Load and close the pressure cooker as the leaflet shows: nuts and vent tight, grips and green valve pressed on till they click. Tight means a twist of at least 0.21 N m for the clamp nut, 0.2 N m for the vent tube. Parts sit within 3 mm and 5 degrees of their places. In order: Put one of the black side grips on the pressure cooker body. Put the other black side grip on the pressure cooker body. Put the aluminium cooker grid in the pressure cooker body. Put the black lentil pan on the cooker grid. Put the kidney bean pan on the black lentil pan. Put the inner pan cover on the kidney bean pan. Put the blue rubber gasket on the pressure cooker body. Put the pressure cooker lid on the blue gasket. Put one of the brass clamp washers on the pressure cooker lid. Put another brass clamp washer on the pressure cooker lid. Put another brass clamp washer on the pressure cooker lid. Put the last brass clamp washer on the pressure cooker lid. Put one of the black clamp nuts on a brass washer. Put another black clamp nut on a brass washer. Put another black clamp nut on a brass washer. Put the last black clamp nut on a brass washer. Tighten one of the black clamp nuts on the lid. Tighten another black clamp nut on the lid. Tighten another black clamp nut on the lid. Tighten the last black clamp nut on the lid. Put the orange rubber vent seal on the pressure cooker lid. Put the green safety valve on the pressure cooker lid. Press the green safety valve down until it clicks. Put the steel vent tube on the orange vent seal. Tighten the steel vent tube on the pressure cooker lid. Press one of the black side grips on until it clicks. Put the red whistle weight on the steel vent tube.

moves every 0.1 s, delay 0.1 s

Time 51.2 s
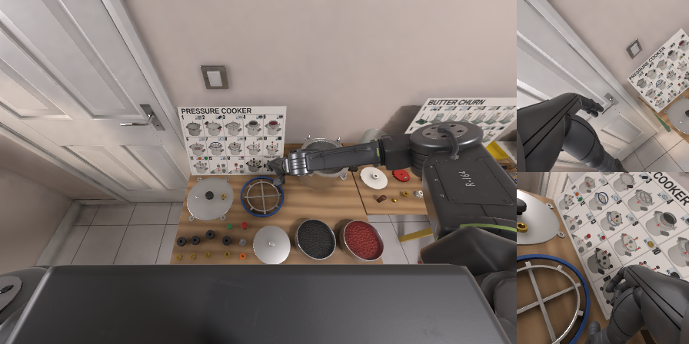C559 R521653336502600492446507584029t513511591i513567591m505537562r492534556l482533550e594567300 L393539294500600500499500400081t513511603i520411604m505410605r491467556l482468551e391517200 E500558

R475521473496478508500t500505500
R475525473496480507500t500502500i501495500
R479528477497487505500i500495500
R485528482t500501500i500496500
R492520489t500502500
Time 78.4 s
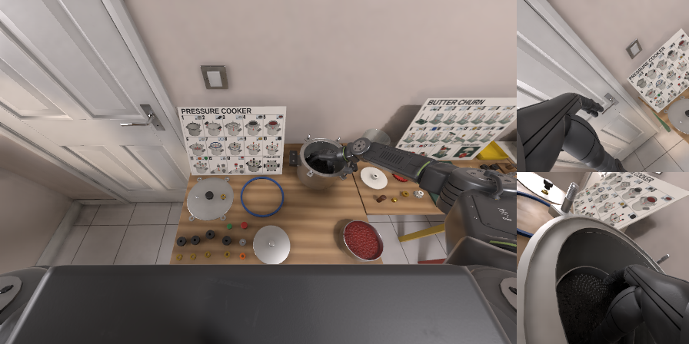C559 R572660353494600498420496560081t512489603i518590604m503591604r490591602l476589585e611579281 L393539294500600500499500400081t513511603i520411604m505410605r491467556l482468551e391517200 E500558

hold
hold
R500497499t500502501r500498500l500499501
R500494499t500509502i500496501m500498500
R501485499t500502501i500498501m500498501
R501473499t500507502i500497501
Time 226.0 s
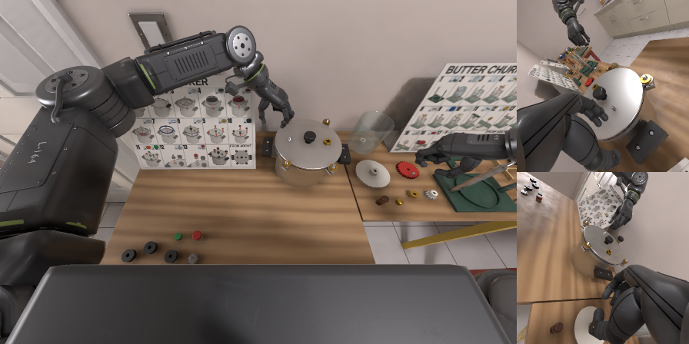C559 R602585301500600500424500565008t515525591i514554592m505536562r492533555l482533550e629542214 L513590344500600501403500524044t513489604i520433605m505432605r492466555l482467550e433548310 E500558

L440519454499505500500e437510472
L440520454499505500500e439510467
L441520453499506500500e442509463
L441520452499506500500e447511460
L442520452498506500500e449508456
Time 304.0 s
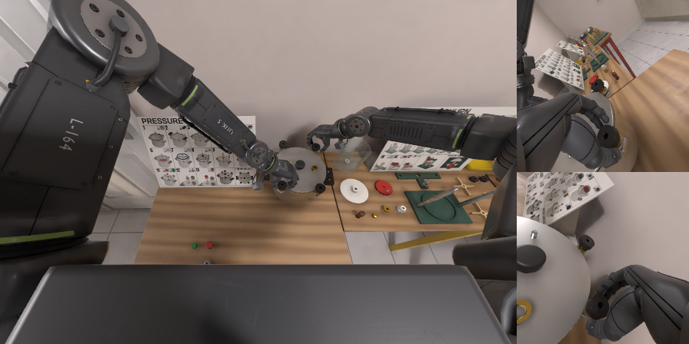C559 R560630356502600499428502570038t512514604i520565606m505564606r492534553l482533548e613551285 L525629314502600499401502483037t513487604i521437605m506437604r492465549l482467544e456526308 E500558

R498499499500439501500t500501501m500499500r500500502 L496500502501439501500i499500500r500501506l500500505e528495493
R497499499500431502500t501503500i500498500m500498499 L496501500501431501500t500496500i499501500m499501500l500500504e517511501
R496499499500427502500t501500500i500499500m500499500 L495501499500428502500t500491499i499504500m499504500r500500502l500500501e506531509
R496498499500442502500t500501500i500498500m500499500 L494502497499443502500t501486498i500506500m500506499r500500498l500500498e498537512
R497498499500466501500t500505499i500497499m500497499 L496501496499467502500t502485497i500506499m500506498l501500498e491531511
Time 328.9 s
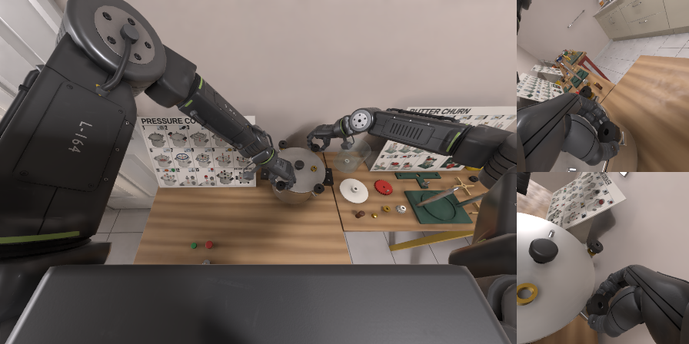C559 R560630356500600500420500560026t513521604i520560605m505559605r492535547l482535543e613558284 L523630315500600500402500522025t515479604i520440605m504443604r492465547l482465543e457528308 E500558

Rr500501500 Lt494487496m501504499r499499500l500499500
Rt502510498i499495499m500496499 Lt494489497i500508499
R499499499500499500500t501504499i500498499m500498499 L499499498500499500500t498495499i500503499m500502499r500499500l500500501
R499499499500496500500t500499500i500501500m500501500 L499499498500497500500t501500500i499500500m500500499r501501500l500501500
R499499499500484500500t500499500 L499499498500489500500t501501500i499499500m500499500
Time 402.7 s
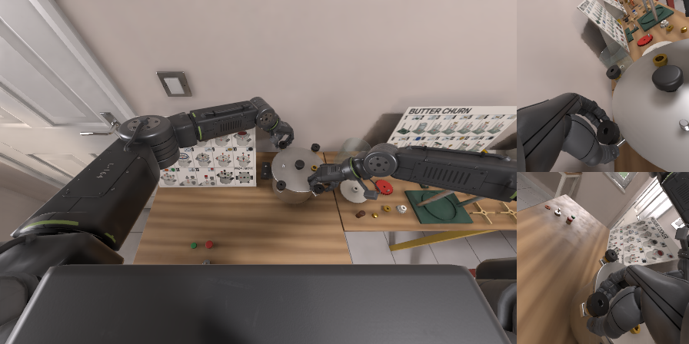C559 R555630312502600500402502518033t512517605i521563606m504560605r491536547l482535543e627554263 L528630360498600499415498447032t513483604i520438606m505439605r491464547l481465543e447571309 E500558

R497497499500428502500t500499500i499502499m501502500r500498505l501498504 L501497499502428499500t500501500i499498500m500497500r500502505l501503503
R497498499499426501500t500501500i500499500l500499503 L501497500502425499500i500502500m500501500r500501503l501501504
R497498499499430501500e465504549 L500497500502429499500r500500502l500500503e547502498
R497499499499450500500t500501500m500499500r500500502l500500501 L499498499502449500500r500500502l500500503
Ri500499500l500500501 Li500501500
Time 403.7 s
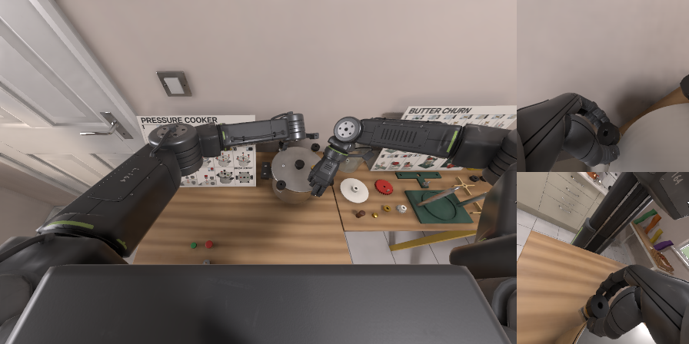C559 R554629311500600500441500419030t512518604i520560605m505560605r491533555l482533550e613556285 L528629360500600500510500401029t513482605i520440606m505440605r492466555l482467550e460574307 E500558

Rt500501500i500499500m500499500 Lt500499500m500501500
Rt501511498i499495499m500495498r500501499l500501499 Lt501488497i499507498m500505498r500500499l501500499
Rt502521494i498490497m500490496r500500497l500500498 Lt502478493i499512496m499509496r500500497l501500498
Rt503525491i498487496m500487495l501500498 Lt502473491i498515495m499512495
R499499499r500500498l501500498 Lt503475491l501500498
Rt502525491i498486496m500486495r500500498l501500498 Lt503474491i498515496m500512496r500500498l501500498
Rr500500498l500500498 Lt502482495i499511497m500508497r500500498
Rr500500498l500500498 Lr500500498l500500498
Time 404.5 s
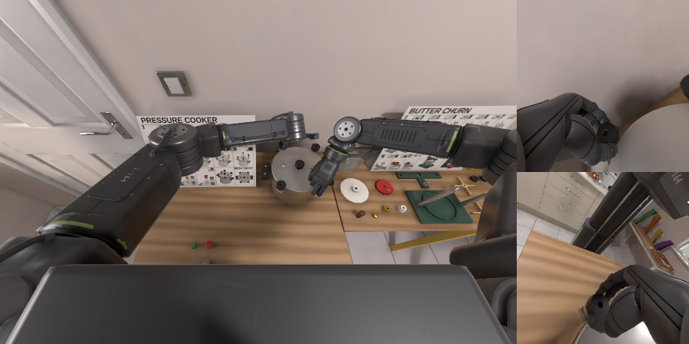C559 R554630311500600500441500419025t513521604i520559605m505558605r492534552l483533547e613556284 L528629359500600500510500401025t512479604i520442605m505443605r492466552l483467547e460574307 E500558

Lr500500498l500500498
Rr500500498l500501498 Lr500500498
hold
Lr500499498l500499498
Rt501525491r500501499l500501499
R500499499
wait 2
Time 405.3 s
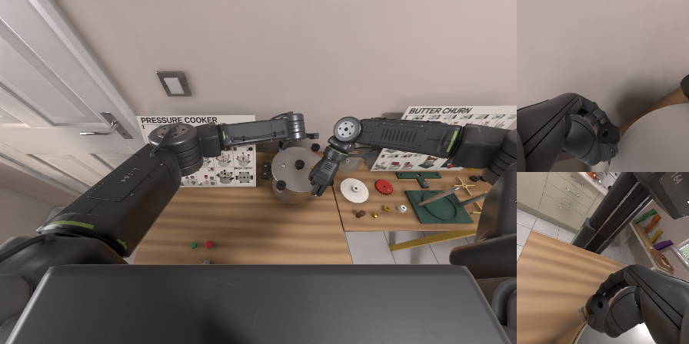C559 R554629311500600500441500419025t513521604i520559605m505558605r492534548l482535544e613556284 L528629359500600500510500401025t512480604i520442605m505443605r492466548l482466543e460574307 E500558

R500499498500507500500r500501499l500501499 L499499499500507500500r500499499l500499499e496493503
R500499498500514500500 L499499499500514500500
R500499498500520500500 L499499499500520500500
R499499499500522500500 L499499499500523500500
R499499499500523500500 L499499499500524499500
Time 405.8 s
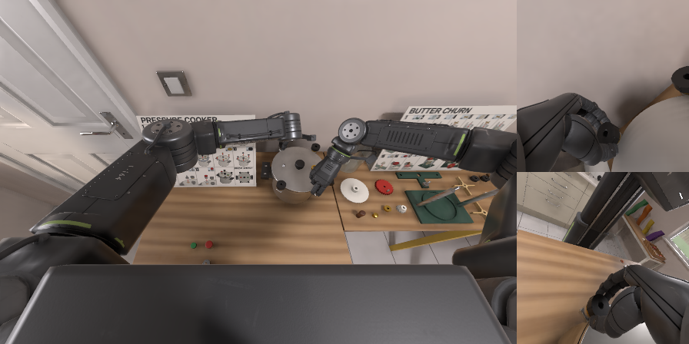C559 R555629311500600500430500429025t510521604i520558605m505558605r492535547l481536543e615556282 L528629360500600500496500400025t513480604i520442605m505443605r492465547l482465542e457572308 E500558

R499499499500523500500 L499499499500524499500e484495502
R499499499500524500500 L499499499500523499500
R499499499500523500500 L499499499500523500500
R499499499501523500500t505525491r500501499 L499499499500523500500
R499499499501522500500 L499499499501522500500
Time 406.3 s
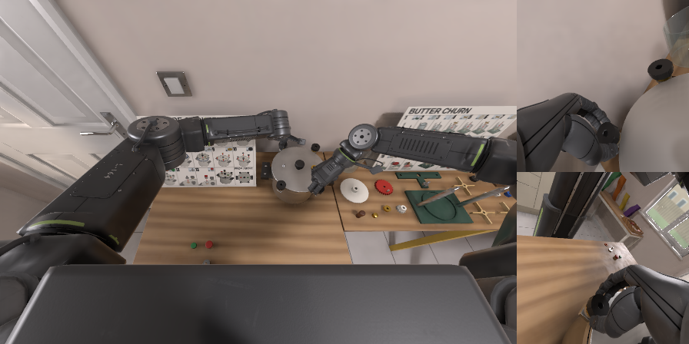C559 R555630311500600500411500454025t510521604i520558605m505558605r492535547l481536543e620556276 L528630360500600500464500407025t513480604i520442605m505443605r492465547l482465542e451571309 E500558

R499499499501516500500 L499499499501516499500
R499499499500509501500
L499499499500504499500
hold
hold
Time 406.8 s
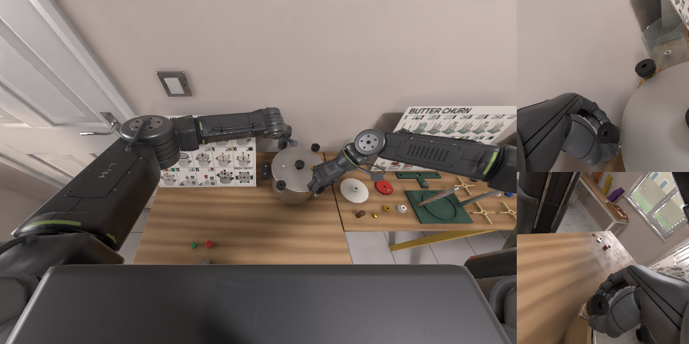C559 R554630311500600500405500470025t511521604i520558605m505558605r492536547l481536543e622556272 L528630360500600500448501414025t513480604i520442605m505443605r492465547l482465542e448571309 E500558

L499499498500500500500
R499499499500504499500e500495501 L499499498500504500500
R499499499500511499500 L500499498500510500500
R499499499500517500500t505525491 L499499499500517500500
R499499499500521500500 L499499499500521500500
R499499499500522500500 L499499499500522500500
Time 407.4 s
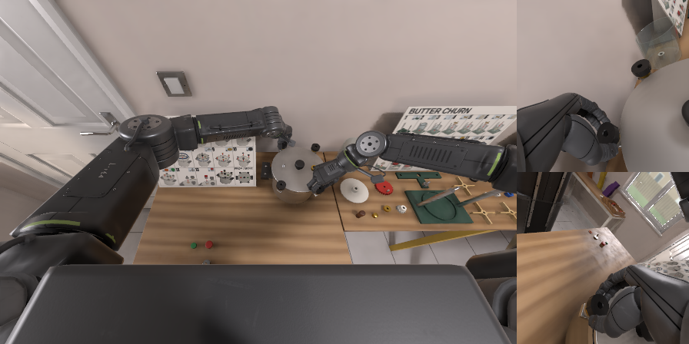C559 R555630311500600500402500478025t512521604i520558605m505558605r492536547l481536543e623555270 L528630360500600500441500419025t513480604i520442605m505443605r492465547l482465542e447570309 E500558

R499499499500522500500 L499499499500523500500e499496501
R499499499500522500500 L499499499500523499500m501507498r499499500
R499499499501522501500 L499499498501523499500
R500499499501522500500 L499499498501523499500
R500499499500522500500 L500499498501523500500
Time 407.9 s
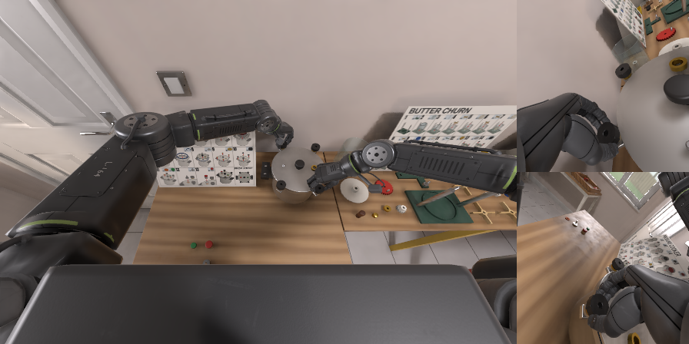C559 R554629311500600500400500509025t513521604i520558605m505558605r492536547l481536543e626554265 L528629360500600500419500441025t513480604i520442605m505443605r491464547l482465542e446569309 E500558

R499499499500519500500 L500499498500519500500t501480494i498513497m500508497
hold
Lt502477493m499509497
R499499499 Lt502475491i499515495m499510496
L499499498500501500500t502473490i499516495m500511496
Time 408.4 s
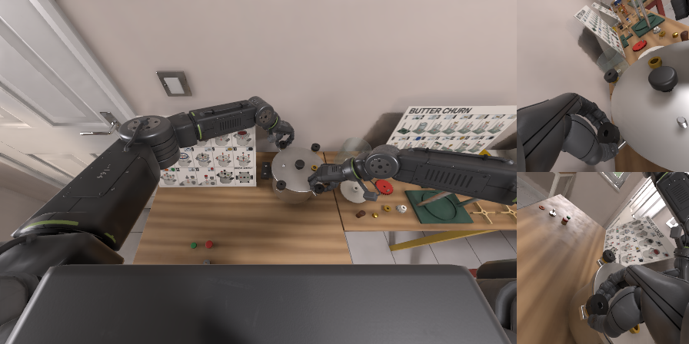C559 R555629311500600500405500531025t513521604i520558605m505558605r492536547l481536543e627554261 L528629360500600500408500461025t513480604i519442606m505443605r491464547l482465542e447571309 E500558

hold
hold
hold
R499499499500508500500t503529489i498485496m499485494 L499499498500507500500
R499499499500516500500t504531487i498484495m499484493 L499499498500514500500t502474491i498515496
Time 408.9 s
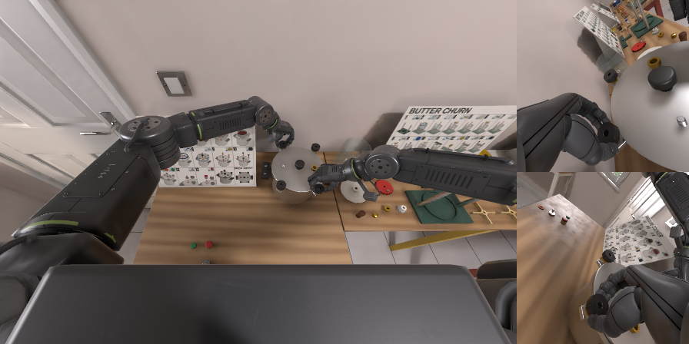C559 R555629311500600500405500531025t513521604i520558605m505558605r492536547l481536543e627554261 L528629360500600500408500461025t513480604i520442606m506443605r491464547l482465542e447571309 E500558

R499499498500523500500 L499499498500521500500
R499499499500525500500 L499499498500523500500t501476492m499509497
R499499499500525500500t504530488m500485493 L499499498501524500500
R499499499501524500500t504529489m500485494 L499499498501523500500t499477492i499514495
R499499499501518500500 L499499498500517500500t499478493i499514496m501508497
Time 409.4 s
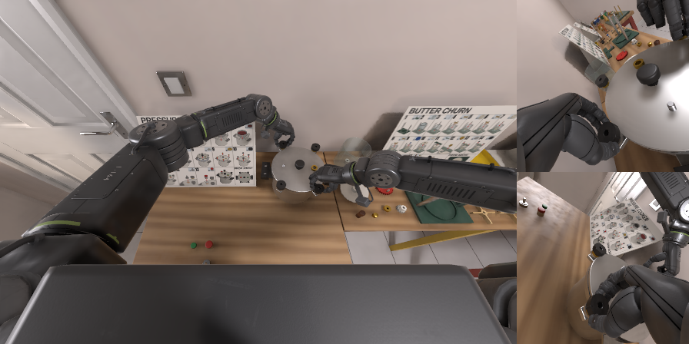C559 R555629311500600500416500555024t512521604i521558605m505557605r492536547l481536543e628555258 L528629360500600500401500485025t515480604i519442606m505444605r491464547l482465542e452573308 E500558

Rt505528489i498486496m499486494 L499499498500510500500t498479493
Lt498476491i499515495m500509496
Rt506527490i497487496 L499499497t498475491i499516495
Rt507526490
Rm500487495 Lt499472489i498517495m500510496
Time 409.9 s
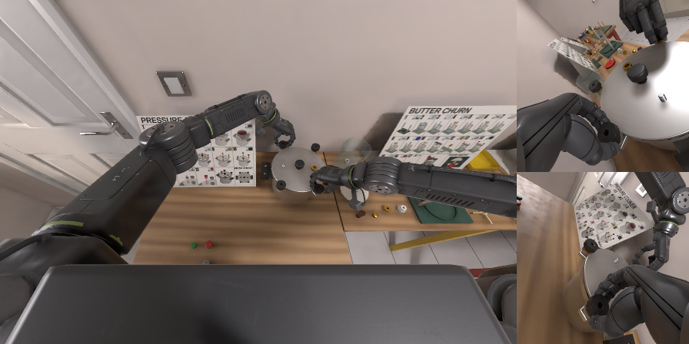C559 R555629311500600501426500567024t510521604i521557605m504557605r492536547l481536543e629556257 L528629360501600500400501499024t515480604i520442605m505444605r491464547l482465542e456574308 E500558

R499499499500498500500e499496504 L499499498500499501500t499471489m501511496
R499499499500495500500 L499499498500496500500
R499499499500492500500 L499499498500493500500t499472489
R499499499500491500500 L499499498500491500500t498473490i498516495m500510496
R499499499500492500500t503514496i499493498m500493497 L499499498500492500500t499486496i499508498m500505498e493496501
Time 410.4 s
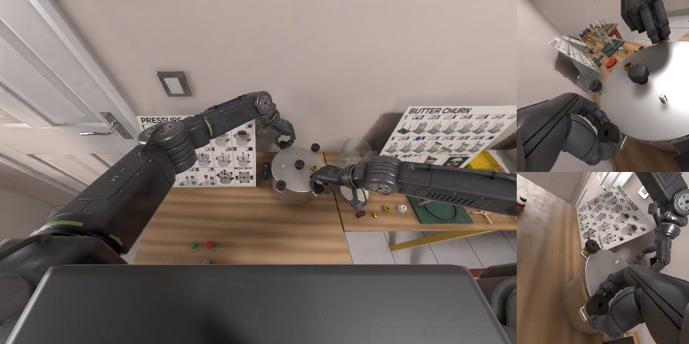C559 R555630311500600501423500564024t512521604i521558605m504557605r492536547l481536543e628555258 L528630360500600500400500496024t514480604i520442606m505444605r491464547l482465542e455574308 E500558

Rt499500500i501500500m501500500 Lt501500500i501500500m500501500
R499499499t499499500i500501500m500501500 Lt501501500i500499500m500499500
Rt499499500i500501500m500502500 Lt501501500i500498500m500499500
Rt499499500i499502500m500502500 Lt501501500i499498500m500498500
Rt499498500i500502500m500503500 Lt501502500i500497500m500497500
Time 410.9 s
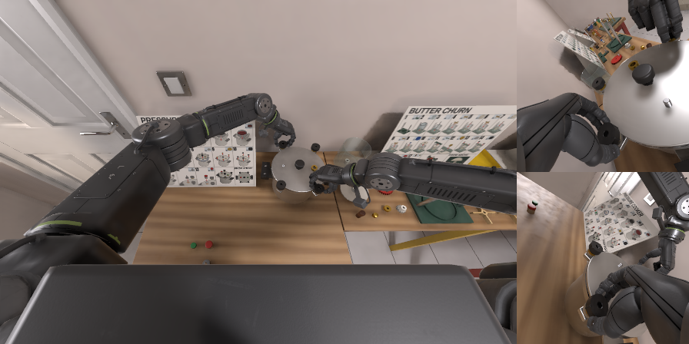C559 R555629311500600501419500558029t512518604i521560605m504559605r492536547l481536543e628554258 L528629360500600500401500489029t514483605i520440606m505442605r491464547l482465542e453572308 E500558

Rt500492500i499507500m500507500r500499503l501498502 Lt500507500i500493500m500491500r500502502l500501502
Rt500494500m500506500l500499502 Lt499506500i500495500m500493500r500503503l500502504
Rt501496500i499503500r500498506l500499503 Lt499503500r500501505l500501503
Rm501501500r500499503l500499502 Lt499500500r500500503l501501505
Rt501500500l501498503 Lr500500502
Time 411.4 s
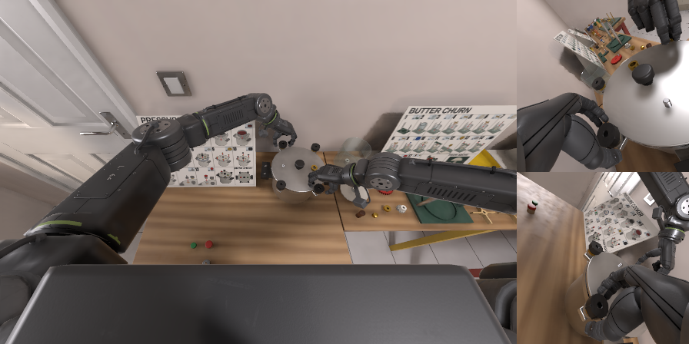C559 R555629311500600501419500558042t512512604i520566605m505566605r492534551l482534545e628554258 L528629360500600500401500489042t514488605i520434606m505434605r491466551l482467546e453572308 E500558

Rr500500502l501499503 Lr500500502
Rl501499502
Lr500500502l500500501
Rr500500502l500500501
Lr500500502
Rt500503500i500497500m500497500l500501501 Lt500497500i500504500m500503500
R499499499500499500500t500504500i500498500m500498500 L498499498500498500500t500496500i500503500m500502500
R499500499500494500500t501513498i500494499m500494498r500500498l500501499 L498499498500494500500t500488498i500506499m500505499r500500498l500500498
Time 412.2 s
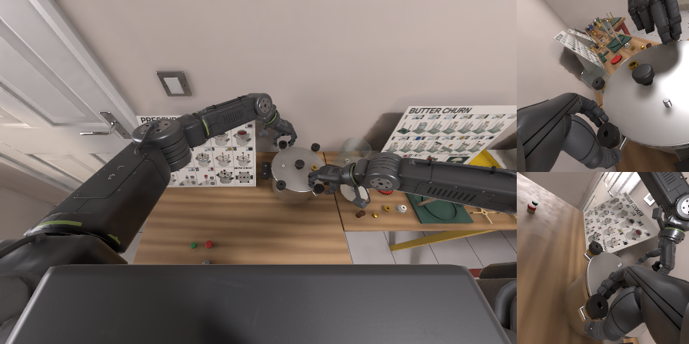C559 R555629311500600501419500558040t513513604i520565605m506566605r492534555l482533549e628554258 L528629360500600500401500489040t513487605i520435606m505434605r491466555l482467550e453572308 E500558

R499500498500480500500t499500500i500501500m500501500r499500500l500500501 L498499499501479501500t499500500i500499500m500499500r501500500l501500500
R499500499500464499500t500497500r500500501 L498499499500463501500m500499500r500500501l500500501
R499499500500451499500t499494501m500503501r500500501 L499499498500451500500t500506500r500500501
R498498500500444500500t500497500i500501500 L499499497500444499500t500503500
R497497500500440501500t500499500 L500499497501442498500t500501500
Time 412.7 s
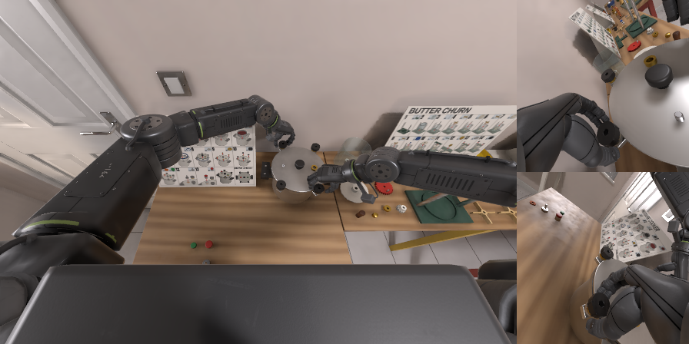C559 R555630311502600500405501531037t513515604i520565605m506565605r492534555l482533550e627553262 L528630360498600500409498458037t512485604i520436606m505436605r492466556l482467550e448569309 E500558

R496497499500439502500t500501500i500498500m500498500e478502541 L500498498501440498500t500498500i500501499m500501500
R497498499500439501500t500506500l500500499 L500498499501439498500t501494500i500503500m500502500l501500499
R497499499499442501500t500501500i500499500 L499498499501441499500t500498500i500501500m500501500l501500500
R498499499499456500500 L499498499501455500500
R498499499
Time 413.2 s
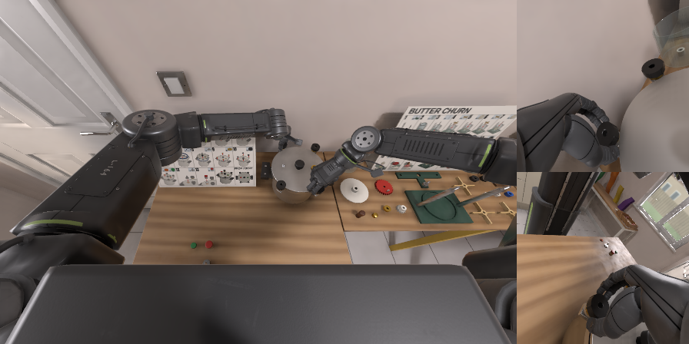C559 R554630311500600501413500452033t513517604i520563605m506563605r492534555l482533550e620554276 L528630359500600499467499406033t513483604i520438605m505437605r492466555l482467550e451568310 E500558

Lt500501500
Rt500502500i500498500m500498500 Lt500498500i500503500m500502500
Rt500505500i500495500m500495500 L499499498500499500500t500496500i500505500m500505500
Lt500495500i500505500
Rt500504500i500495500m500495500 Lt500496500m500505500
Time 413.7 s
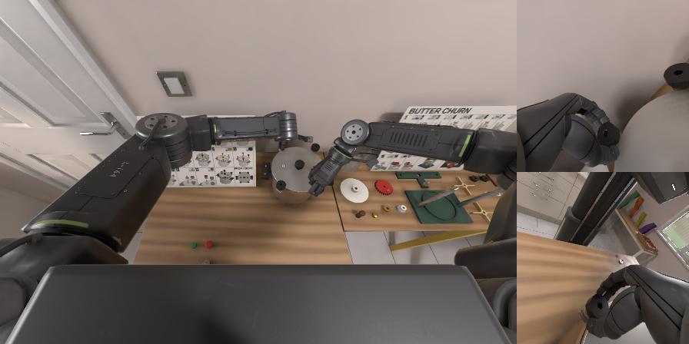C559 R554630311500600500425500433031t512517604i520561605m505561605r492534555l482533550e616555281 L528629360500600500489500401031t513482604i520440606m505439605r492466555l482467550e455570309 E500558

Rt501504499i500498499m500498499 Lt500496499i500503499m500502499
Rt502519495i499491498m499491497r500500498l500500499 Lt502481494i499510497m500508497r500500498l500500498
Rt503533487i498484495m499485493l500500498 Lt503467487i498517495m499515494
Rt504537483i498481494m499482492r500500497l501500498 Lt504463483i498520493m499517493r500500497
Ri497480493m500482492l501501498 Li497520493m499517493l501500498
Rt505536483i497479493r500500498l501501498 Lt504463483i497520493m500517493r500500498
Rm499482492r500500498l500500498 Lt504464483r500500498l501500498
Rt505535484i498481494m498482493r500500498l500500498 Lt504466485i498519494m500515494r500500498l500500498
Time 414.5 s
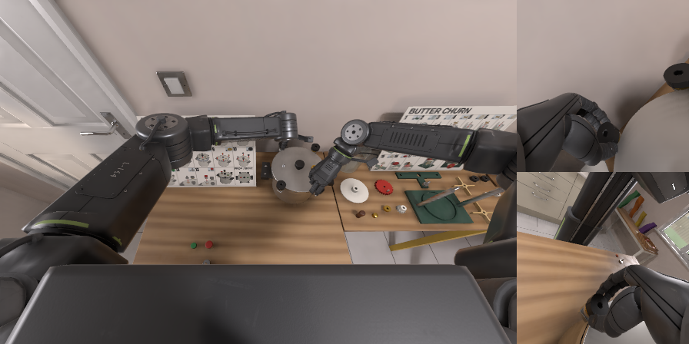C559 R554630311500600500425500434024t512521604i519558605m506557605r492534552l483534547e616555281 L528629359500600500489500401024t513479604i520442605m504443604r492466552l483467547e455570309 E500558

Rt504533485i498482494m499484493r500500498l500500498 Lt503468486i497518494m500514494r500500498l500500498
Rt504531487i498483495m500486494r500500498 Lt503470488i497516495m500513495r500500498l500500498
Rt504528489i499484496m500486495r500501498l500501498 Lt502472489m500512495r500500498
R499499499500503500500t503526490i499486496m500487495 L499499499501503500500t502473490i498515496m500511496r500499498l500499499
R499499499500510500500t503525491m500488495 L499500499501510500500t502474491i498514496l500499499e494496501
R499500499500516500500t503523492i498487496m500489496r499501499 L499500499500517500500
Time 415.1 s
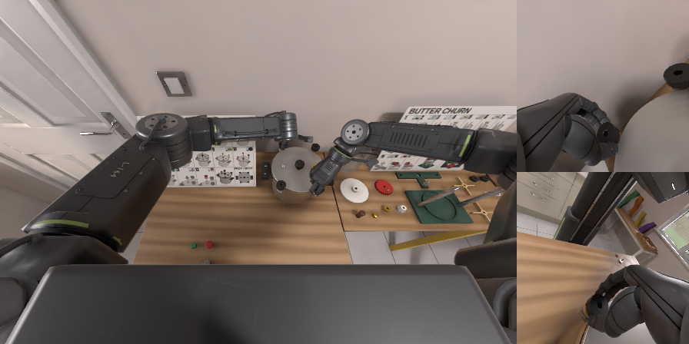C559 R554630311500600500424500435024t512521604i521558605m505557605r492535548l482535543e616555281 L528629359500600500488500401024t513479604i520442605m505443605r492466548l482467544e455570309 E500558

R500500499501521500500t503522493i498488497 L499500499500522500500t501475491r499499499l500499499
R500499499501523500500m499490496 L499500499500524500500m500510496
R500499499501524500500t505523493m499489496r500501499e511497484 L499499499500524500500r500499499
R499499499500524500500 L499499499500524499500t498475491m500511496r500499499l500499500
R499499500500524500500t508523492m499488495 L500499499500524499500t497473490i499516495
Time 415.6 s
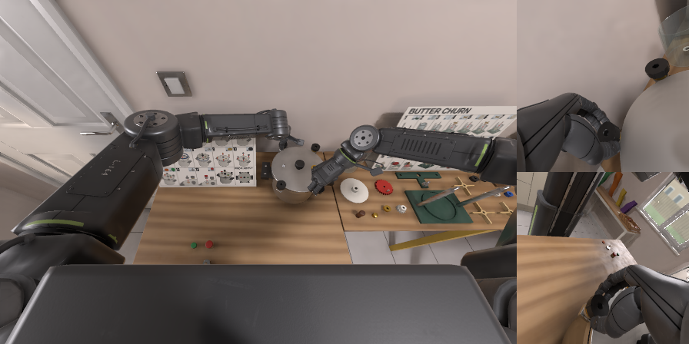C559 R554630311500600501409500458024t509521604i521557605m505558605r491536547l482535543e620555276 L528630360500600500460500408025t517479604i519442606m504443605r492465547l482465543e451568310 E500558

R499499500500520500500 L499499499500521499500t496472490m501512496
R499499499500514501500 Lt496472489r500499500
Rt509524492i497488496 L500499499500507500500t495472489
Lt495473490m500511495
Rt510525492i497487496m500488496 Lt494474491i498515496
